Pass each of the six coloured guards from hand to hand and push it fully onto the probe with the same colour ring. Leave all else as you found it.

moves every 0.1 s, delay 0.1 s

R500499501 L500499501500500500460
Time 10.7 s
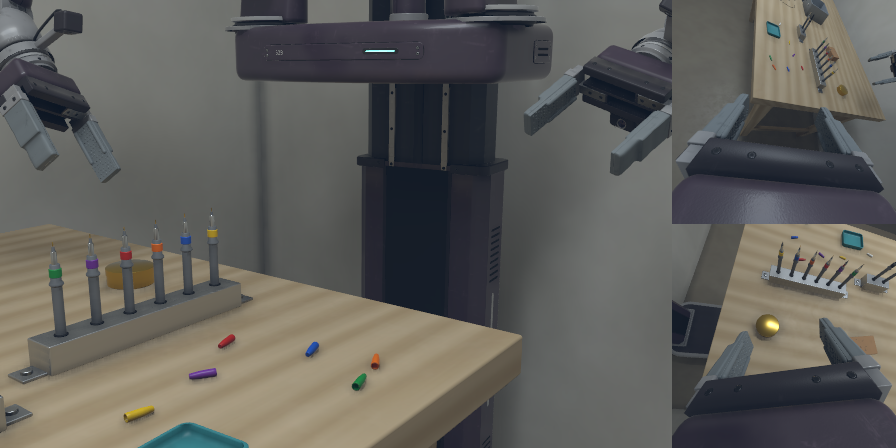C512 R426529450552573456466471411094e418425497 L557519430426550455437470572094e582426469

L497500498501497501460
Re501500500 L491501494504492502460e498496495
Re502500500 L482502487507485503479e493494490
Re502500500 L473503479511477505500e485492485
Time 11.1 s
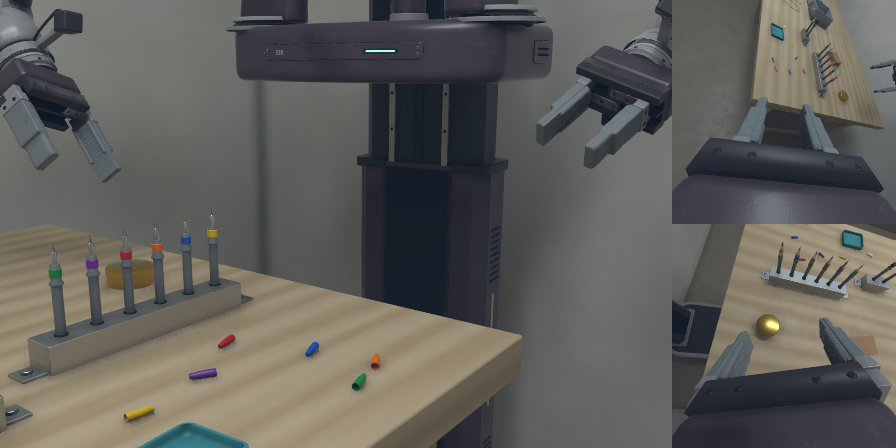C512 R426528451552573456465471411094e418425497 L554520428428550452432466565034e582425468

Re501500500 L468505476513472507500e478494480
Re501500500 L468506477514471508500e472497477
Re501500500 L469507479513472509500e467500474
L471507479512474510500e460502477
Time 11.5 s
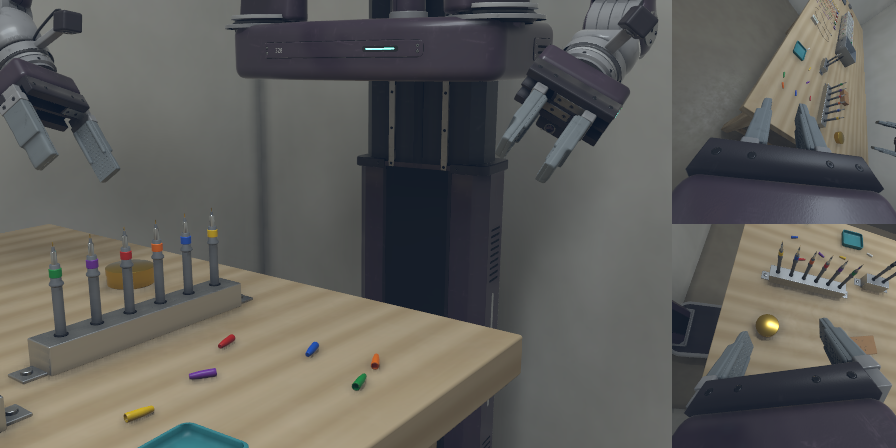C512 R426528450552573456465471411094e419425497 L541522417444554437419449528034e573423460

L471508479511474511500e452504482
L470508479511473511500e447504487
L468509478511473513500
L465509476511472515500
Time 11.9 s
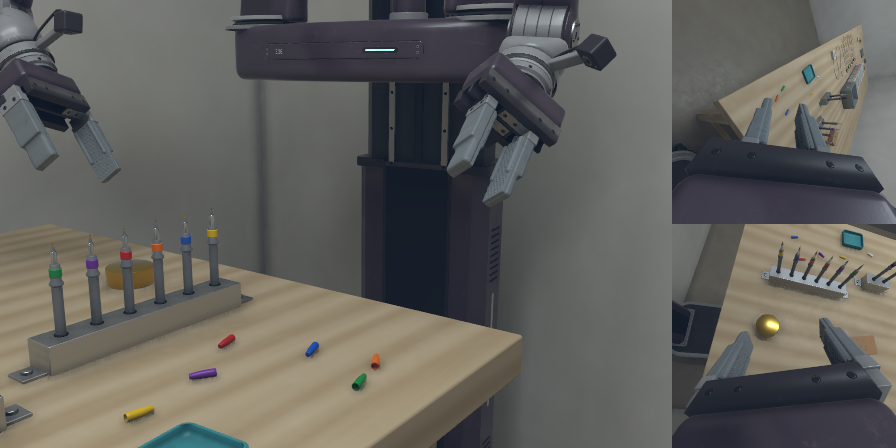C512 R426528450552573456465471411094e419425497 L528526407461558428425434488034e554424452

L462511474512471517500
L459512473513471519500
L457514473514471520500
L456514474514472522500
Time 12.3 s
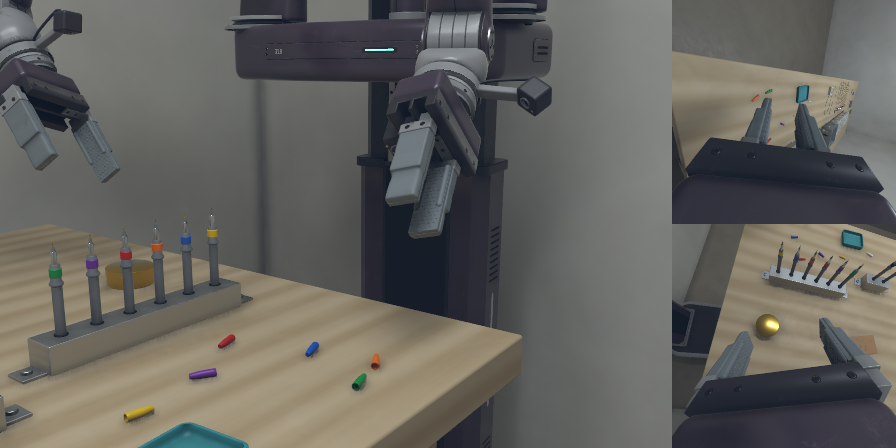C512 R426529450552573456465471411094e419425497 L511532396475563426457424450034e533427449

L456515474515473523500
L456516474516474524500
L455517474517475524500
L454518474518476525500
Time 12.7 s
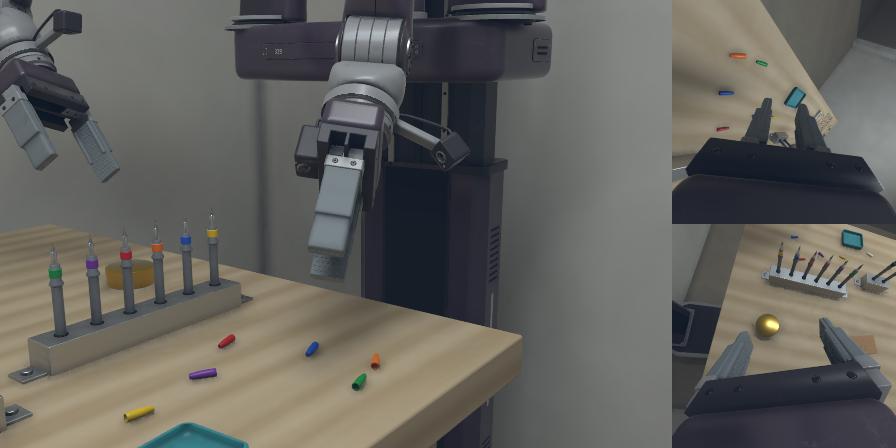C512 R426528451552573456465471411094e419425498 L493539384480571433507432427034e520433446

L454519475519478525500
L454519476520479526500
L455518476521481525500
L457518477521483524500
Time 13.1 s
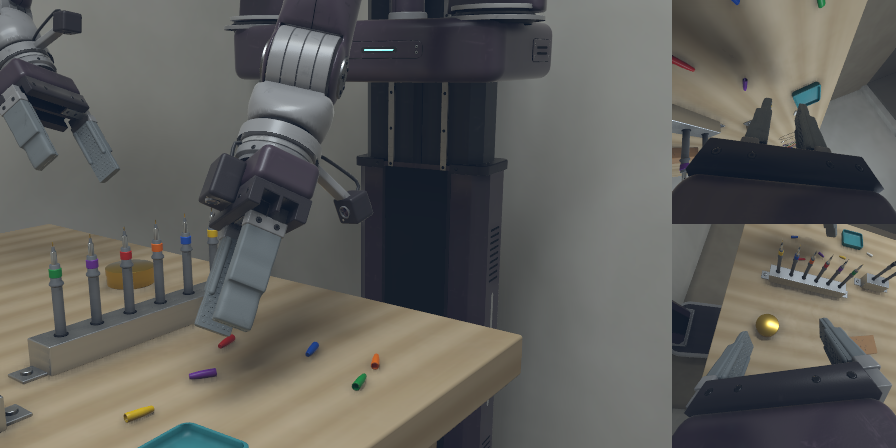C512 R425529450552573456465471411094e419425498 L473548374473580446551465421034e513444439

L465513482518487520500
L475508489512491515500
L486503494506496509500
L493501497503498504500
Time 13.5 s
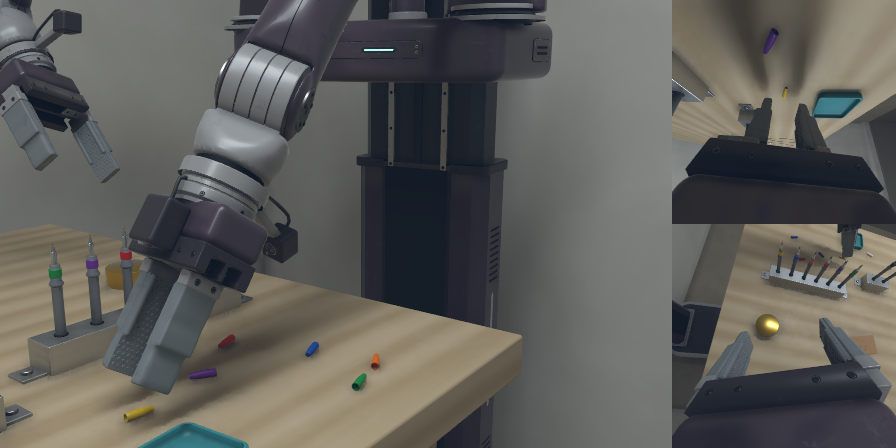C512 R426529450552573456465471411094e419425498 L460553367461582459569497428034e513461436

L498499499
L500499500500500501500
hold
hold
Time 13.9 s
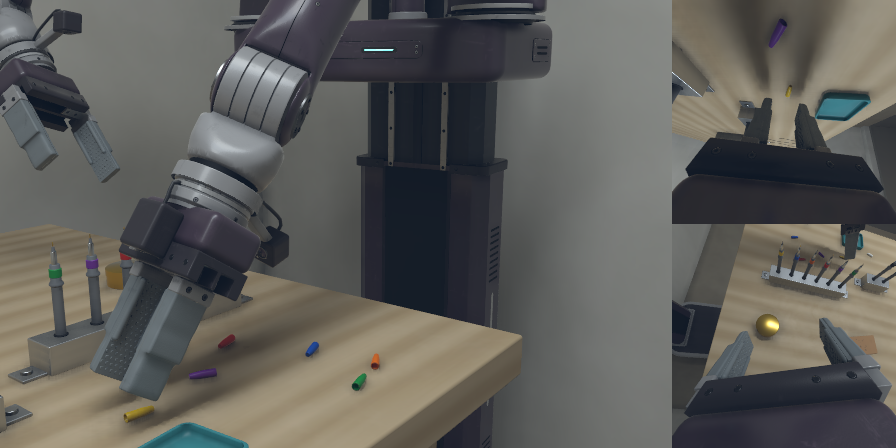C512 R426529451552573456465471411094e419425498 L459554366459582460570500428034e513464436

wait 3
L501498501
L502497502
hold
L501499501
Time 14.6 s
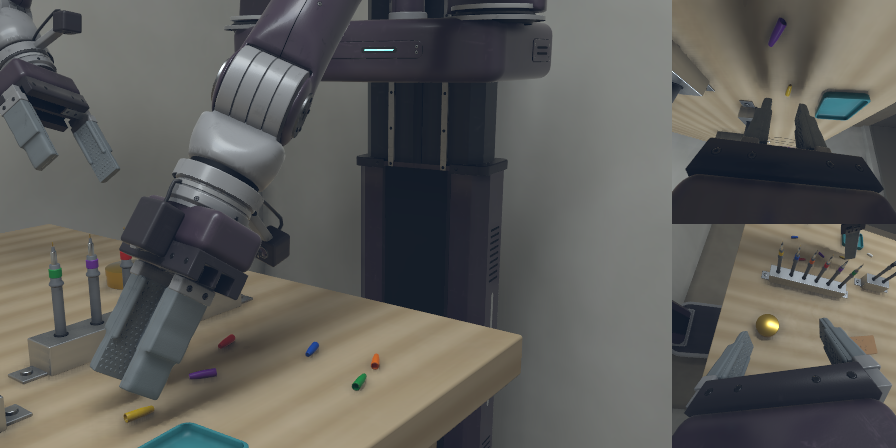C512 R426529450552573456465471411094e419425498 L459553366459582460569500428034e513464436

hold
L501500501500500500479
L500501500
L499503498
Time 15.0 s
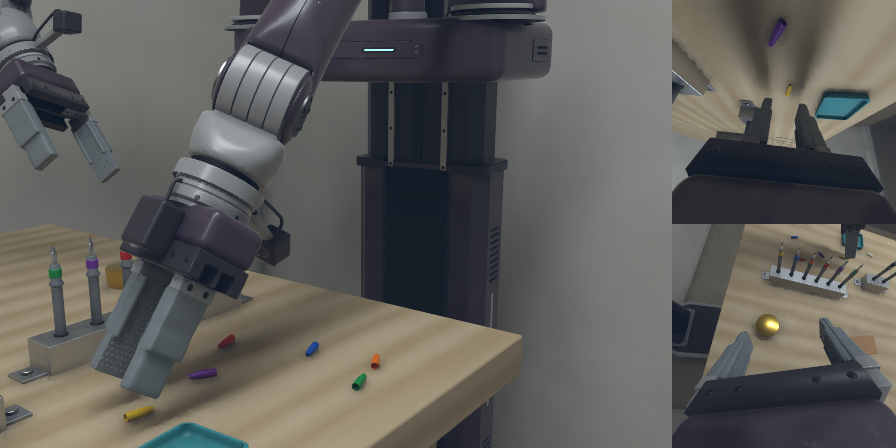C512 R426529450552573456465471411094e419425498 L459553366459582460569500428030e513464436

L498505496
L498508495
L499508496
L500507499
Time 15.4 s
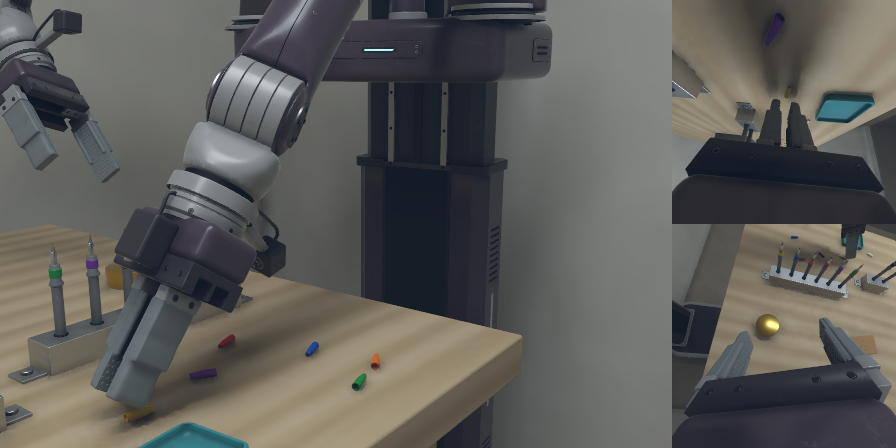C512 R426528450552573456465471411094e419425498 L458556364459582460569500428013e512467434

L500505500
L501504501500499500500
L501501501
hold
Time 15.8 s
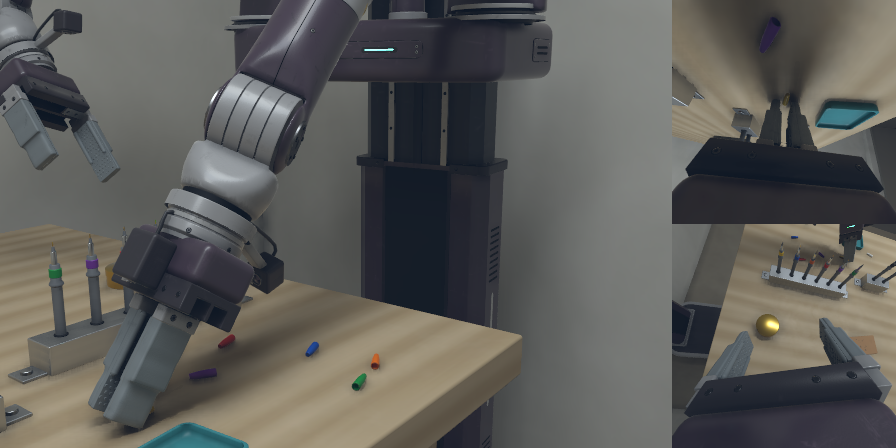C512 R426528451552573456465471411094e419425498 L458559364459582460570500428013e512470434

hold
hold
L501501501500500500497
hold
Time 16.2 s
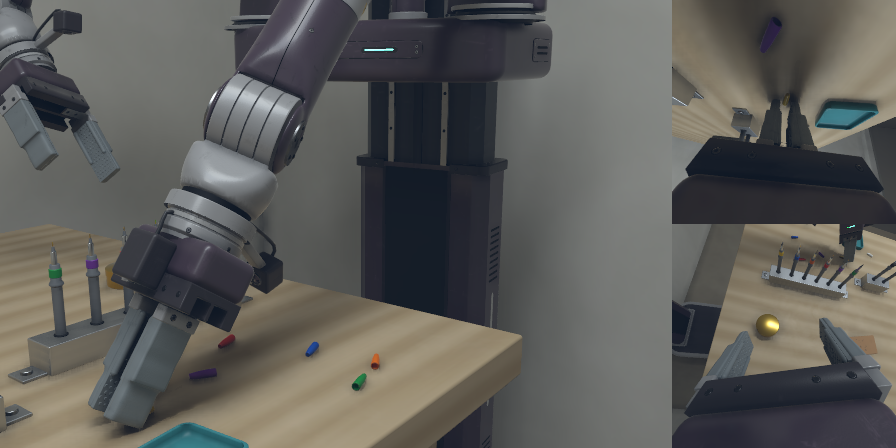C512 R426528451552573456465471411094e419425498 L458559364459582460570500429013e512469434

L501501501500500500497
hold
L501501501500500500497
hold
